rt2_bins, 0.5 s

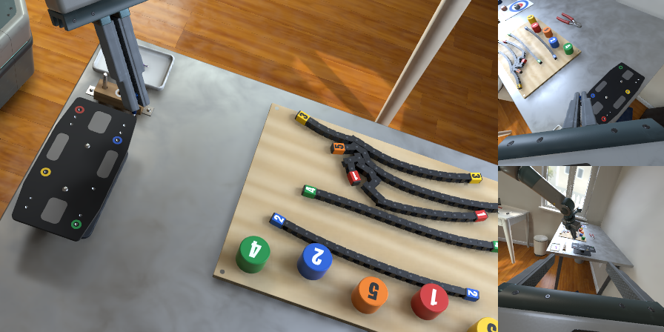R 596 -64 243, 65 70 -30, 75 -65 12, 128. L 879 323 104, 54 19 -82, 32 -95 -1, 5. Camera 1411 152 839, -45 32 -83, 31 93 19

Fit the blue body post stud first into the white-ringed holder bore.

0 128 128 128 128 128 128 0 114 141 127 128 128 55 255
